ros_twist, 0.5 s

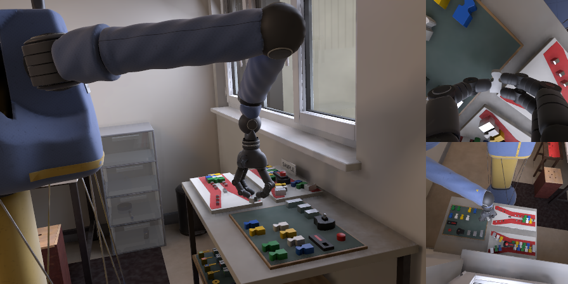R 653 -205 59, 0 0 -100, -47 88 0, 16, tips 0 -22 159, 15 15 161, -15 17 160. Camera 59 -1309 537, 37 90 -21, 92 -39 -7

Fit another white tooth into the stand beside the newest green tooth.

twist: {linear: {x: -0.013, y: 0.194, z: 0.023}, angular: {x: 0.00, y: 0.00, z: 1.56}}
gripper: {position: 0.001}
thumb: {thumb_x: 0.000, thumb_y: 0.000, thumb_z: 0.000}
index: {index_x: 0.000, index_y: 0.000, index_z: 0.000}
middle: {middle_x: 0.000, middle_y: 0.000, middle_z: 0.000}
